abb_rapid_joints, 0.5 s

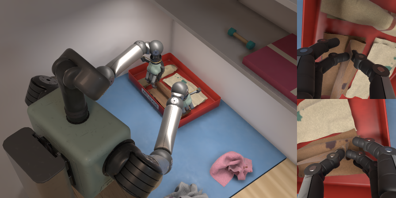R joints 33 -13 -26 68 4 -75 138, 701 66 70, 46 17 -87, -30 -89 -33, 0, tips 0 -12 146, 23 19 146, 0 6 145, -23 20 146. L joints 57 9 4 35 -54 -88 -133, 726 284 72, 6 0 -100, 100 3 6, 0, tips 0 13 146, 23 -21 147, 0 -2 139, -23 -32 147. Torso joints 771. Base. Camera -284 -606 1349, 50 47 -73, 69 -73 1
T_ROB_R: MoveAbsJ [33.1,-13.4,-25.7,68.4,4.4,-74.7,137.5], vmax, fine, tool0;
T_ROB_R: g_MoveTo 0.0;
T_ROB_R: Set_thumb [0.0,-11.8,145.6];
T_ROB_R: Set_index [23.0,19.3,146.2];
T_ROB_R: Set_middle [0.0,5.8,144.6];
T_ROB_R: Set_ring [-23.0,19.5,146.4];
T_ROB_L: MoveAbsJ [57.3,8.7,4.0,34.6,-54.4,-88.1,-133.1], vmax, fine, tool0;
T_ROB_L: g_MoveTo 0.0;
T_ROB_L: Set_thumb [0.0,13.1,145.7];
T_ROB_L: Set_index [23.0,-21.1,146.6];
T_ROB_L: Set_middle [0.0,-1.7,138.6];
T_ROB_L: Set_ring [-23.0,-32.5,146.5];
Set_torso [770.9];
Set_base [0.0,0.0,0.0];

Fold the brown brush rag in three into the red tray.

T_ROB_R: MoveAbsJ [34.2,-13.7,-25.1,67.5,-1.1,-78.8,139.4], vmax, fine, tool0;
T_ROB_R: Set_thumb [0.0,-7.7,144.2];
T_ROB_R: Set_index [23.0,19.4,146.1];
T_ROB_R: Set_middle [0.0,-1.6,141.0];
T_ROB_R: Set_ring [-23.0,19.6,146.3];
T_ROB_L: MoveAbsJ [60.6,8.6,4.9,27.6,-51.8,-90.5,-135.1], vmax, fine, tool0;
T_ROB_L: Set_thumb [0.0,7.7,143.7];
T_ROB_L: Set_index [23.0,-21.0,146.6];
T_ROB_L: Set_middle [0.0,6.0,133.9];
T_ROB_L: Set_ring [-23.0,-33.2,147.0];
